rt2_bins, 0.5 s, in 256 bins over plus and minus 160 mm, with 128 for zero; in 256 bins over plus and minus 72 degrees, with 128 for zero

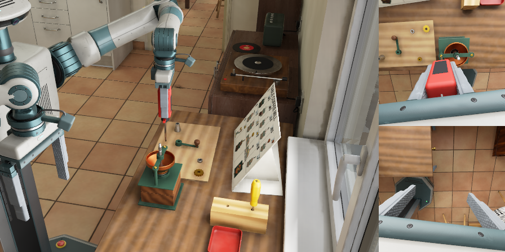R 448 -357 461, 0 0 -100, 0 -100 0, 128. L 457 259 334, -1 0 -100, 28 -96 0, 42. Base. Camera 987 -892 1080, -30 79 -54, 93 36 1

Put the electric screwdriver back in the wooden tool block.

0 128 128 128 128 128 128 0 216 96 129 128 127 128 199 128 128 128
